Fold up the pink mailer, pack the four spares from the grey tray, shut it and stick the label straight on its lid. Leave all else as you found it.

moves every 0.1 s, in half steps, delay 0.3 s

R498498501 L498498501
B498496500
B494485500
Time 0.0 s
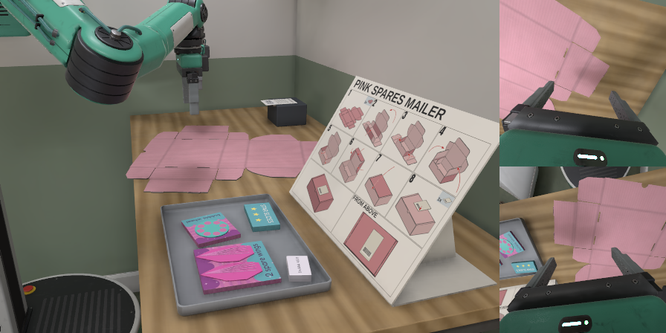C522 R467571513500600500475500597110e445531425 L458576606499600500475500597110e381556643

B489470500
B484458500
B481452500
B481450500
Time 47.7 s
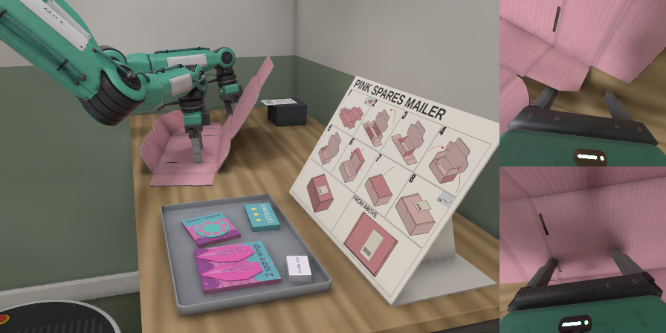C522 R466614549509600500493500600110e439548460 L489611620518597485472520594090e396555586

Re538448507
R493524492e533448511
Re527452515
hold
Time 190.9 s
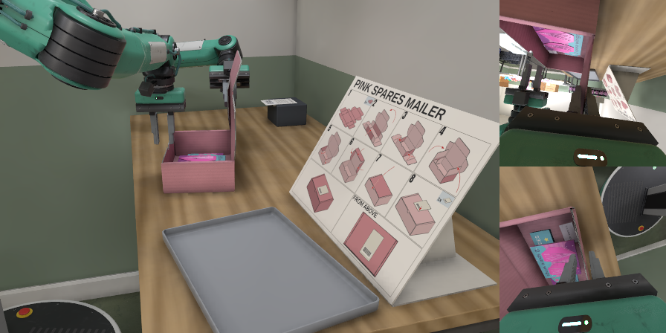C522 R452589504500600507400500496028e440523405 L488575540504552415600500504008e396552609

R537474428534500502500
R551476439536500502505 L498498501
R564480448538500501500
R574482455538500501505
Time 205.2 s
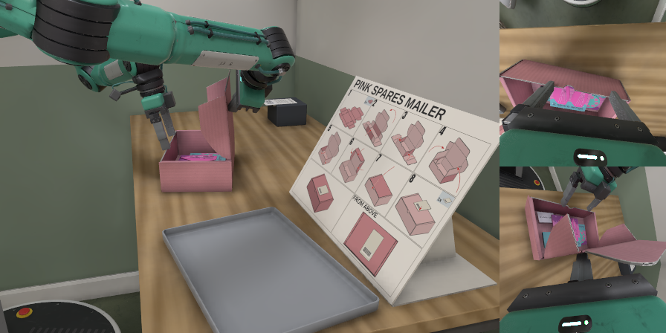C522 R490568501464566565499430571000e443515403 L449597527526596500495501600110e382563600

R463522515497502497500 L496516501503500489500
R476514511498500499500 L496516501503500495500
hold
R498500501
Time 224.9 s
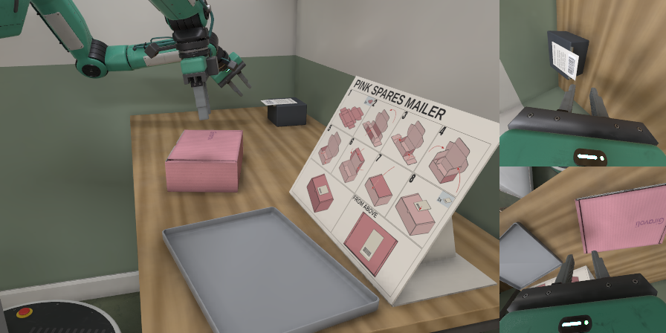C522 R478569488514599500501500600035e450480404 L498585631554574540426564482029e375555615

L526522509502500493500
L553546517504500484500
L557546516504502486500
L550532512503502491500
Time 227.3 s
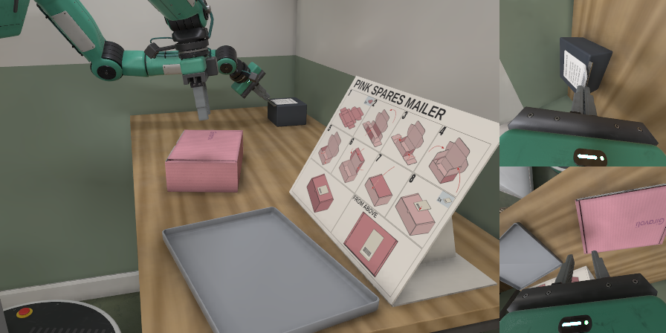C522 R479569488514599500501500600035e450480404 L517592637562566542433573484000e388555608

L459428468500502500500e476492518
L466448448499502498500e478502504
R499500498 L467468426501504498500e481512491
L467484410501506498500e482522480
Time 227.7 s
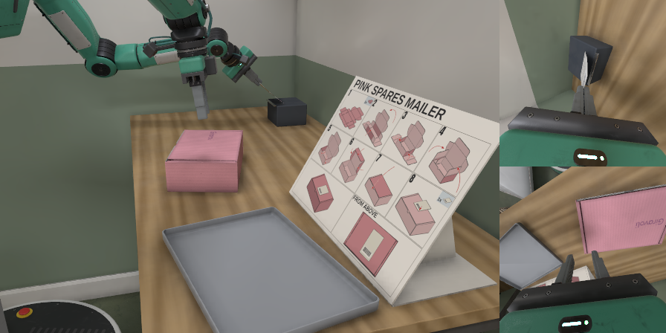C522 R477569487514599500501500600035e450480404 L507575633562567542433572484000e381553614

L468494401501506496500e483526472
L469498397501506496500e486528467
L469500397499506496500e487528464
L470502398499508496500e489528462
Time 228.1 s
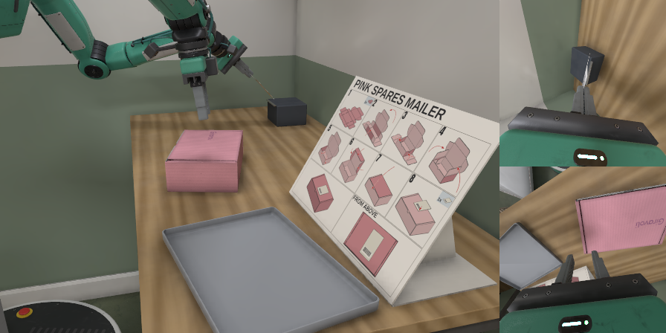C522 R478569487514599500501500600035e450480404 L501570619564566540433573486000e377556613

L470500398501508496500e490526461
L469500397501506496500e494526458
L469498397501506496500e496526453
L469500397501506498500e496524451
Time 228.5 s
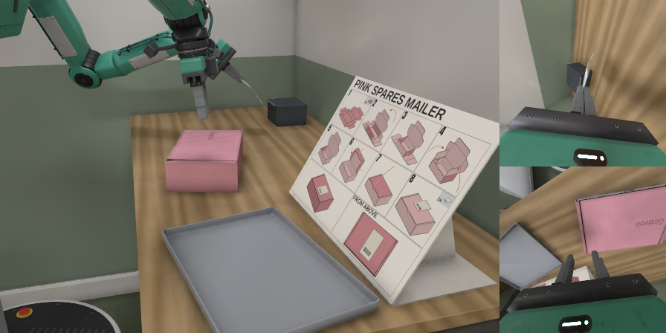C522 R478569487514599500501500600035e450480404 L494570594568563536435576490000e372563603

L469500397501506496500e496522451
L470500398501508496500e495522449
L470500398499508496500e497522447
L469502397499506496500e500522444
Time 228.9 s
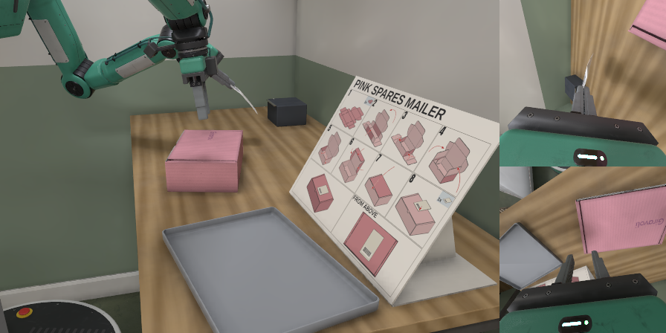C522 R478569487514599500501500600035e450480404 L487570571572561533437577494000e370569593

R498498499 L469500397501506496500e500520444
L469500397501508498500e499516442
L470500398501508498500e499514442
L470500398501506496500e499512442
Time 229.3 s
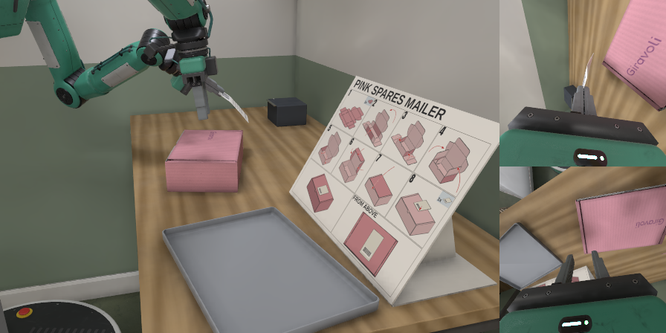C522 R478569487514599500501500600035e450480404 L481571548575559529439579497000e369574580

L470502398499506496500e499512440
L472500406499506496500e498510444
L481498443
L492498481
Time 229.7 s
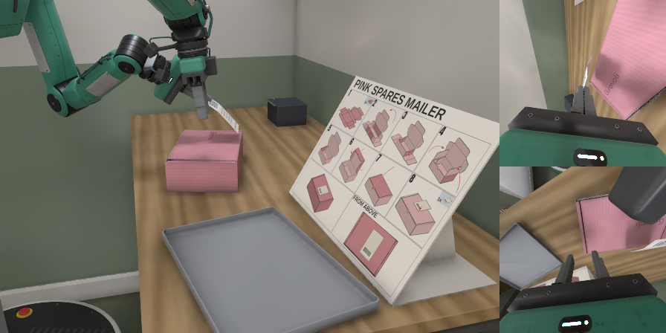C522 R478569487514599500501500600035e450480404 L475571528578557526441581500000e368576571

L498500499500502500500
L499500502
hold
hold
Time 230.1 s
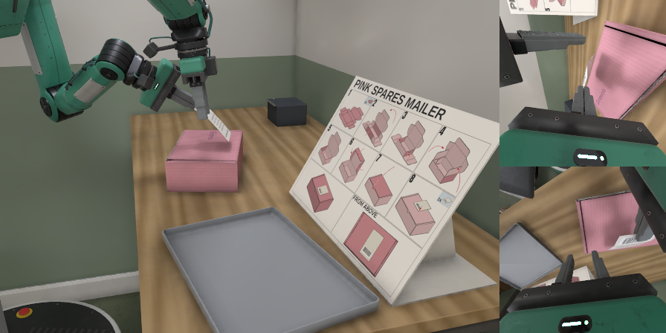C522 R478569487514599500501500600035e450480404 L471571515580556524443582502000e368577563

hold
hold
L498500501
hold
L498500501
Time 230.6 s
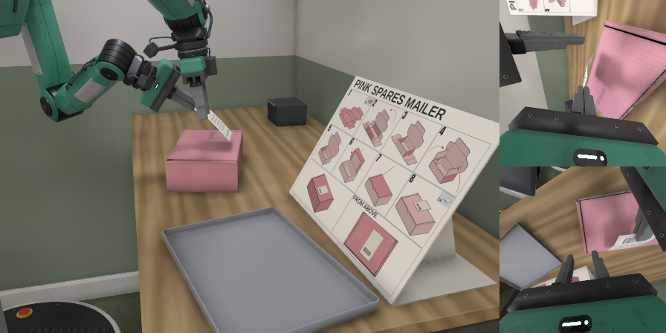C522 R478569487514599500501500600035e450480404 L471571515580556523443582502000e367577563

hold
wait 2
R517512509513468509489 L498512501
R539524520526434517477 L498526501
R546528520529426520500 L498532499
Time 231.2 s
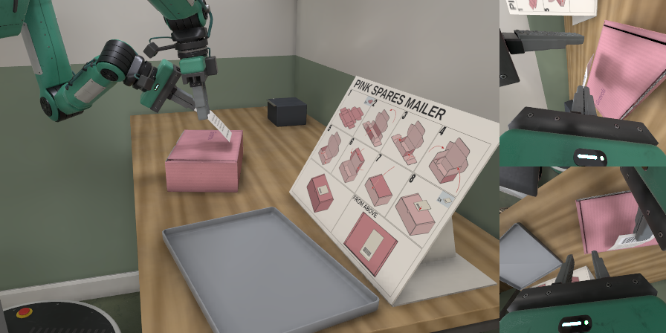C522 R478569487514599500501500600035e450480404 L471572515580556523443582502000e367577563

R543526518529428519488 L496530499e494498508
R536526523530426518500 L492530502e493498511
R528526531530428518500 L488528502e490500507
R512530548522444510500 L484526501
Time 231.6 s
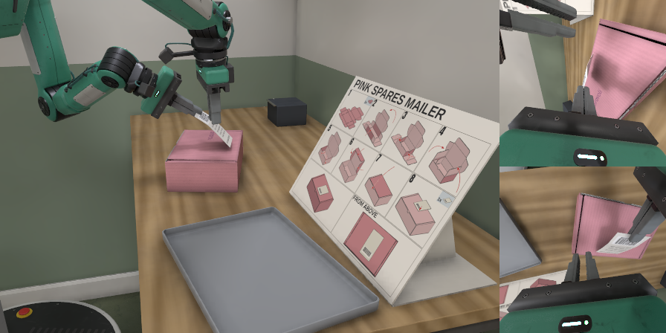C522 R486574491496598519458481589003e449493402 L471578515580556524442582502000e365577565

R497534566515460500500 L482526501
R481536583508470493500 L482526501
R473536590505478490500e497524580 L484526501
R474544560504488493500e494524556 L485528500
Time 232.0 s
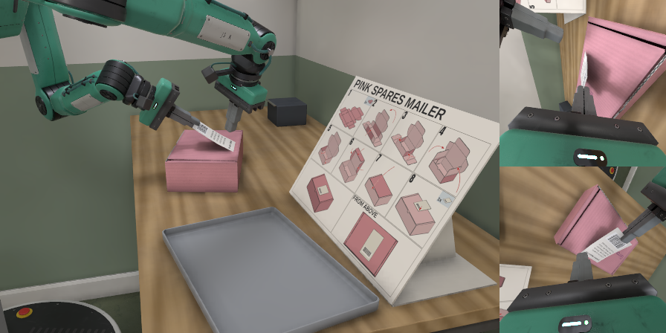C522 R491581500473591531427460555000e449506416 L469584515580556524442582502000e361577566

R480548518e490530522 L487528500
R487544498e493526512 L493518498
R494528495
R498516499
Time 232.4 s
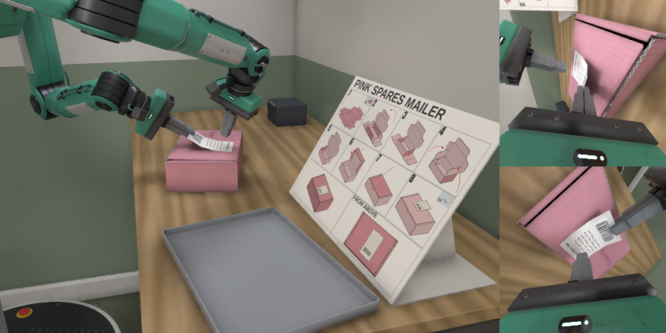C522 R486591515473591530418462543000e447512428 L465591516580555523443582502000e357577568

hold
hold
L498500499501500502514
hold
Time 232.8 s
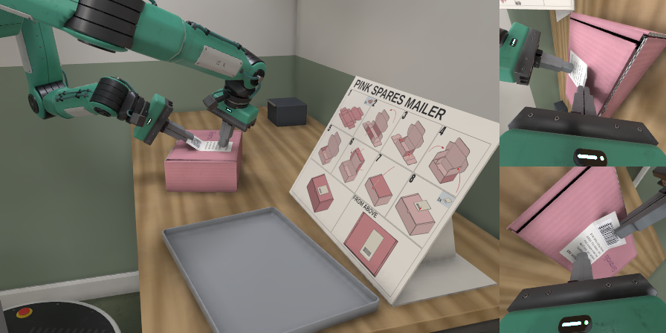C522 R486595514473591531418462543000e447513428 L465592516580555524443582502000e357577568

hold
hold
hold
hold
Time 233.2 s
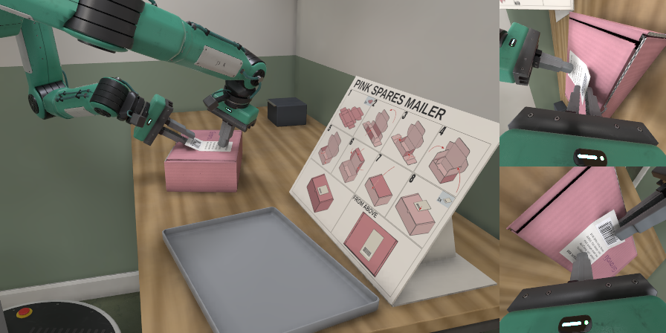C522 R486595514473591531418462543000e447513429 L465592516580555524443582502014e357577568

L495498497
L483494499
L470486503
L464478513499500502500e482496516
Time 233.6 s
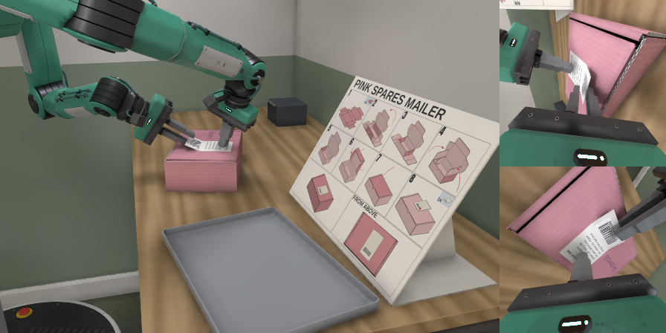C522 R486595514473591531418462543000e447513429 L465592515580555524443582502014e357577568

R496512499 L466472527500500506500e487494525
R489498499 L472462554501500516500e491492534
R480482498499500498500 L477456578501500525507e501492539
R468478499499502490500 L485458590501498525500e512488547
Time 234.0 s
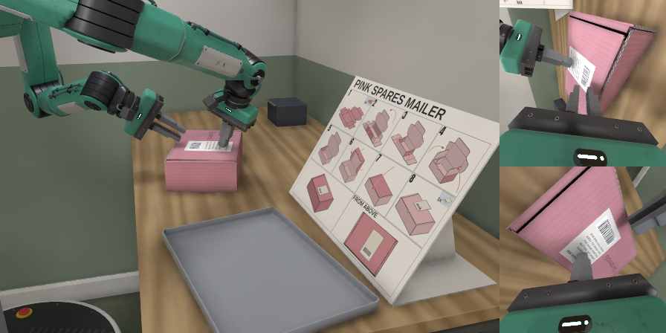C522 R486595514473591531418462543000e447513428 L457588518578557523441580502014e352576571

R462484499499506482500 L494462598501498525513e520486552
R462496499501506483500 L499466602502500527500e527482555
R469510501501504489500 L503472601502500527507e529480556
R481520499500502494500 L506472603501500525500e531478555
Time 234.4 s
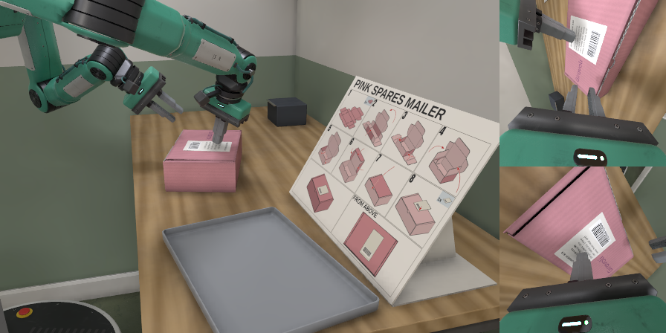C522 R480592514481593530416468545000e448509421 L455579538566571524426568502028e354574582

R489524499 L507474598501498525500e530480550
R489500499 L502480564500498515500e524486530
R480482498 Le509496510
R466476500 L498498501502500501500
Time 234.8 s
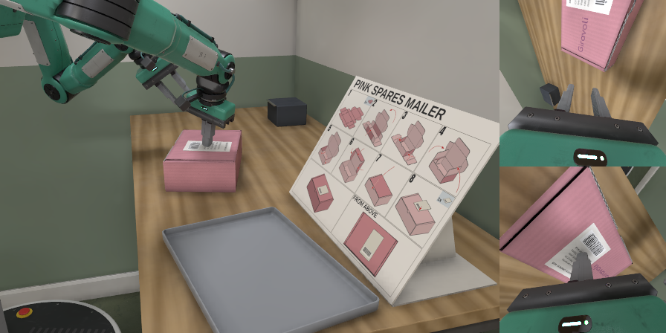C522 R476594515487594531415473546000e448509418 L456573560551583524415552503035e359569595

R458482498
R462500499
R473512500
R481522499
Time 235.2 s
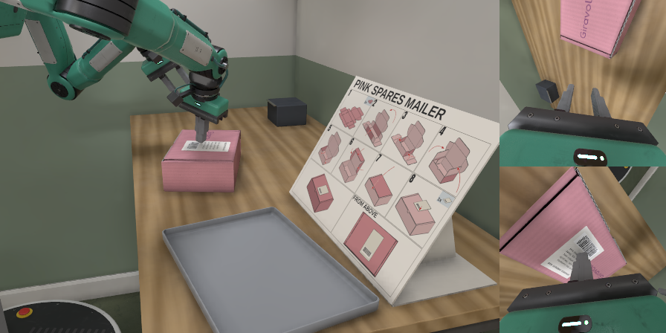C522 R471591515487594531416473546000e448507416 L456572563549584524413550503035e360568596

R489526499
R495518497
hold
hold
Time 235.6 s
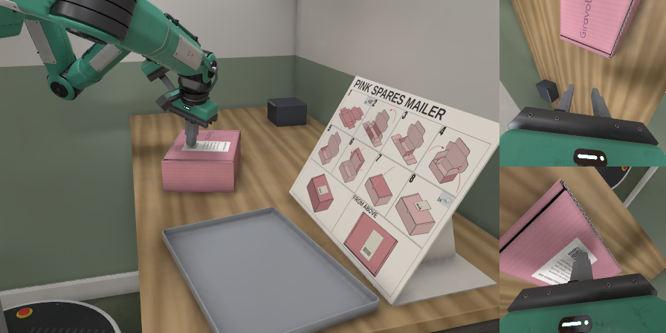C522 R466594515487594531416473546000e448509415 L456572563549584525413550503035e361568596

hold
R495516497
hold
R495504497
R496478495
R500456479496510501511e509462481
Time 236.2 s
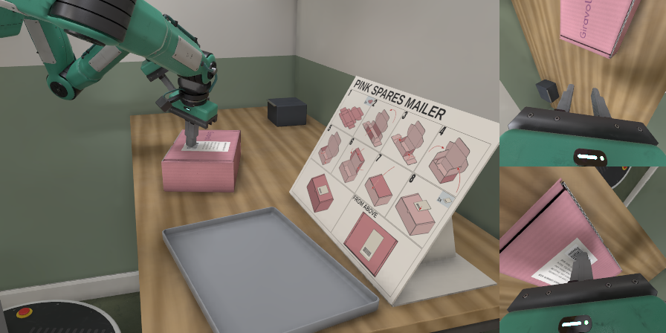C522 R466594515487594531416473546000e448509415 L456572563549584525413550503035e361568596

R510446449490530501500e507450462
R515454418482546503520e502448445
R521464396478560504500e498448436
R526476386476562505509e491458436
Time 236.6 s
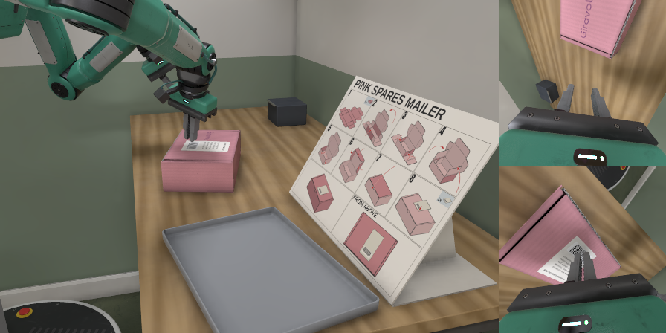C522 R467587510490595529421475556011e449502410 L456572563549584525413550503035e361568596

R528490383478552504500e486472439
R526508386482534501500e483484443
R529524389485516498500e483492451
R530536391489502497500e479504452
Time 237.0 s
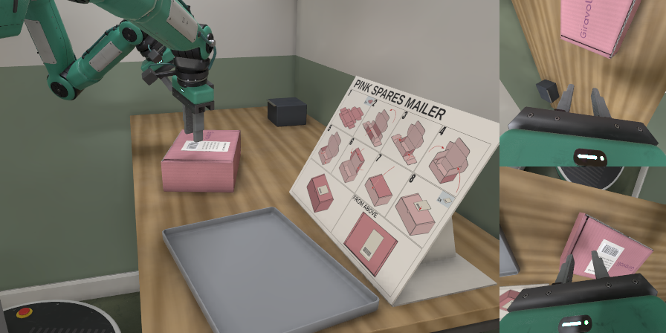C522 R472582486496599516454484587035e447493396 L456572563549584525413550503035e360568596

R530544393489498497500e479510456
R530548393489498497500e481512464
R530548393489498497500e483514470
R525538415491498498500e484512475
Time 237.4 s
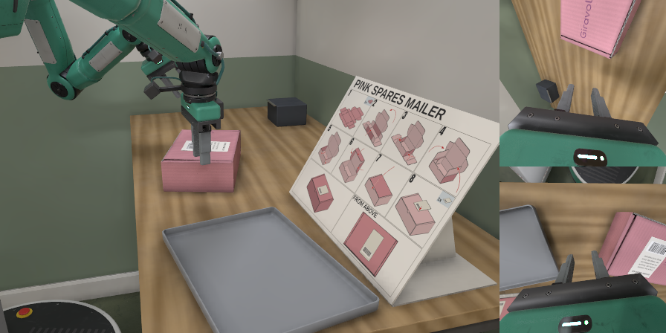C522 R479590461499600506459494591035e442492384 L456572563549584525413550503035e360568596

R510518457
hold
hold
hold
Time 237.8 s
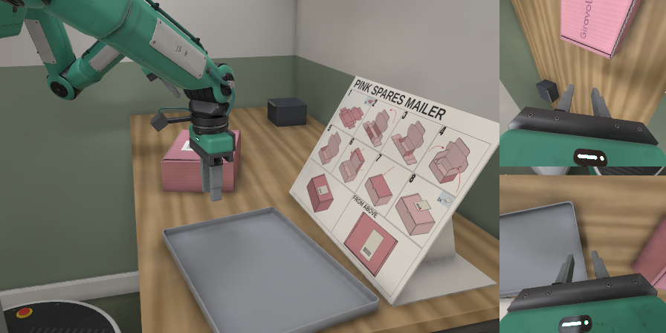C522 R484598444500600501458499591035e439495378 L456572563549584525413550503035e360568596

hold
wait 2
R500498500
R501498502
R499498502
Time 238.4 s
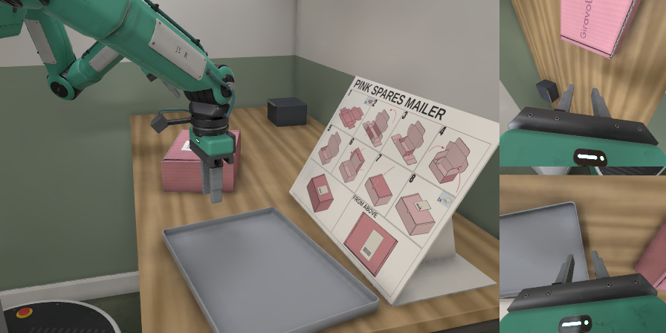C522 R484598444500600500458500591035e439494378 L456572563549584525413550503035e361568596

hold
hold
R498538499
R499576496
R499572496
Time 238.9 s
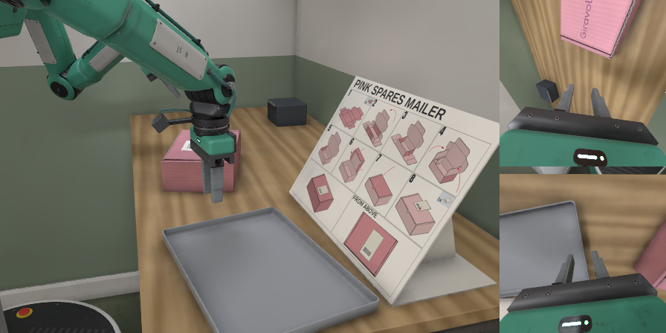C522 R485598444500600500458500591035e439494379 L456572563549584525413550503035e361568596

R499546498e504526520
R498520501
R496504501
hold
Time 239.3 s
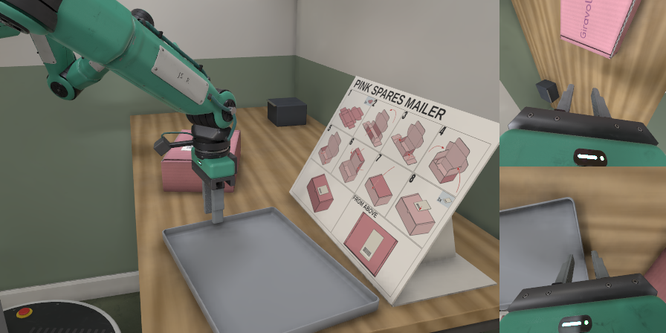C522 R485610443499600500458500591035e439502382 L456572563549584525413550503035e361568596

hold
R498498499500500500465
hold
R498498501
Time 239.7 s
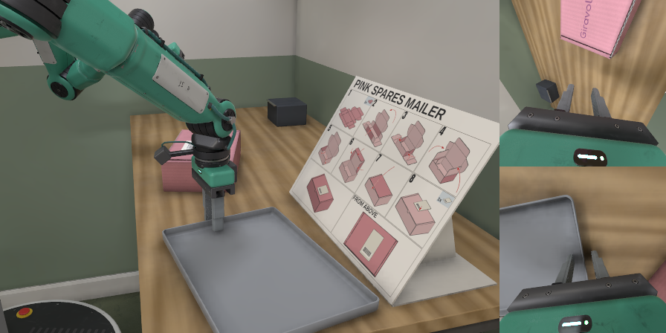C522 R485612444500600500458500591035e439503383 L456572563549584525413550503035e361568596

hold
hold
hold
R494498523500504500500
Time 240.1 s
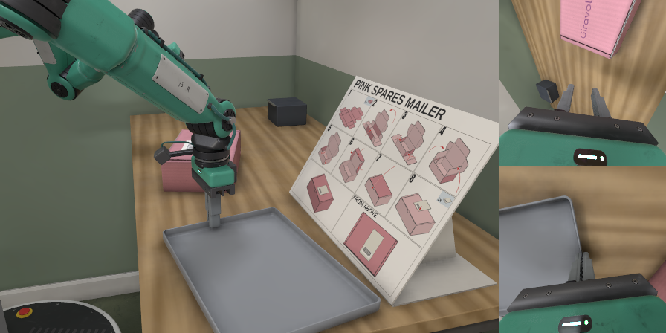C522 R485612443500600500458500591003e439503383 L456572563549584525413550503035e361568596

R490498545500510500500
R487498554500512500500
R487496554500510500500
R488496552500510500500
R488496552500510500500e513504538
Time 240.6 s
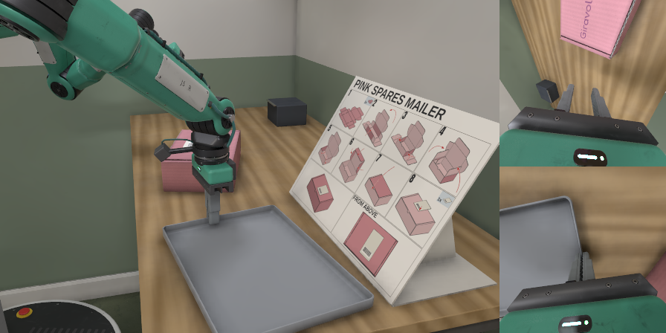C522 R484612450500600500463500593003e441505388 L456572563549584525413550503035e361568596

R488496550500510500500e514502540
R489496547500510500500
R492496530
R497496509500500500519
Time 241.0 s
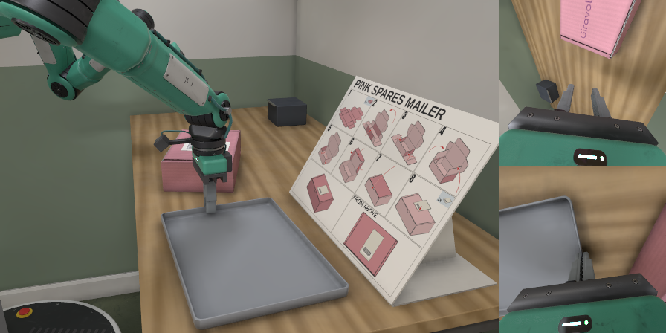C522 R481612461500600500471500596003e444506395 L456572563549584525413550503035e361568596

R498498499
hold
hold
hold
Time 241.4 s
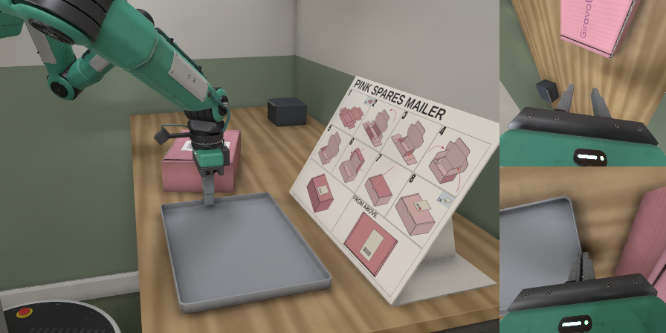C522 R480612467500600500474500597021e444506398 L456572563549584525413550503035e360568596

hold
R498478499
R498456499500500500503
R499448498
R496446499500502500507
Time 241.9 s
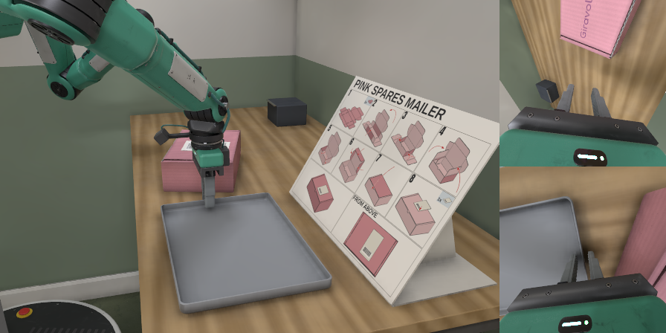C522 R480611467500600500474500597022e445505397 L456572563549584525413550503035e360568596

R485430500501508496500e501456477
R473412500502516491506e498444467
R469404501502518491500e496444466
R467404502502518491506e495446470
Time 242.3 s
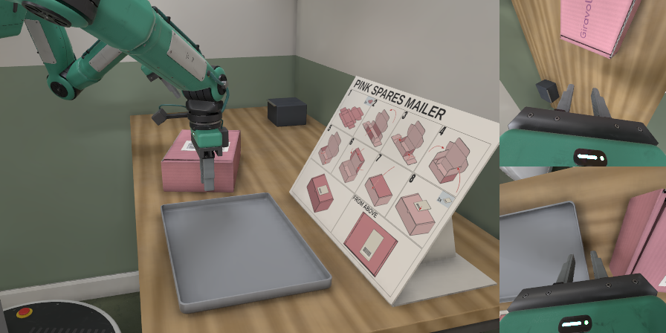C522 R479598467501600500477500597032e445497393 L456572563549584525413550503035e360568596

R468406499500520492500e494446475
R468404499500520492506e493446475
R467404502502518493500e494448479
R469412501500516494500e492450481
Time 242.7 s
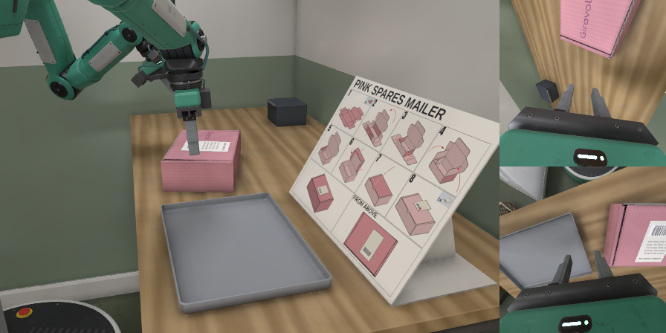C522 R472576467509600500491501600044e444485385 L456572563549584525413550503035e360568596

R481446499499510496500 Le503502497
R494482500
hold
hold
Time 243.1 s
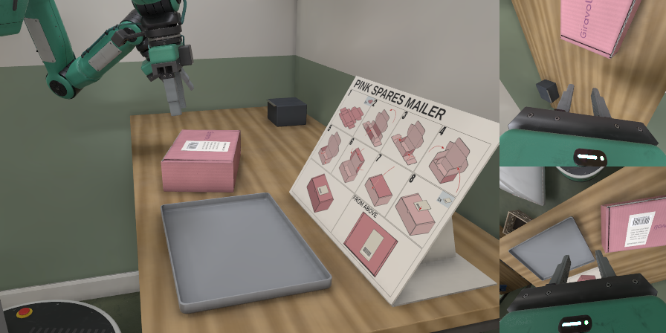C522 R467559467514599499503500600050e442475381 L456572563549584525413550503035e360567596

hold
hold
hold
hold
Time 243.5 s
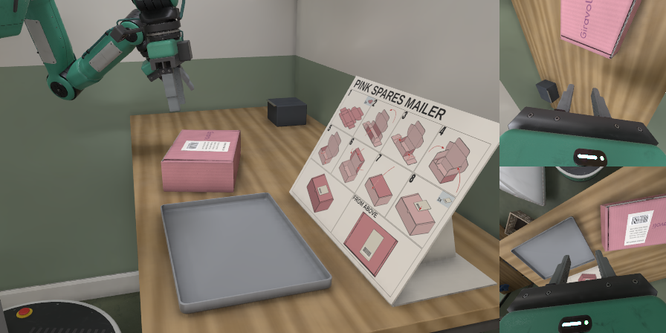C522 R467559467514599499503500600050e442475382 L456572563549584525413550503035e360568596

hold
hold
hold
L498498499
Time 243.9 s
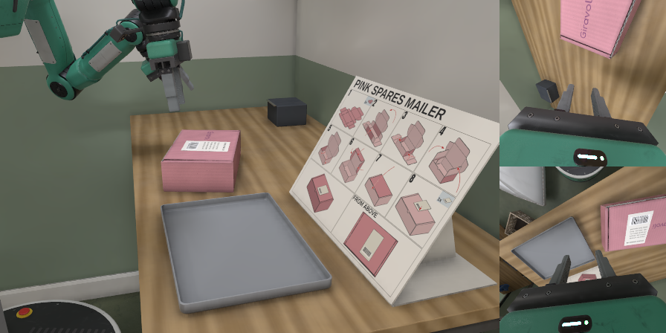C522 R467559467514599499503500600050e442475382 L456572563549584525413550503035e360568596

hold
hold
hold
hold
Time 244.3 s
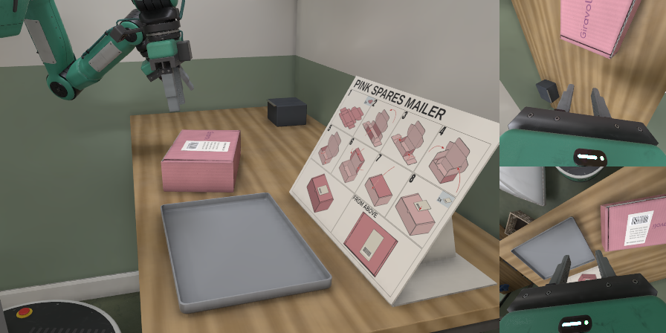C522 R467559467514599499503500600050e442475382 L456572563549584525413550503035e360568596

done
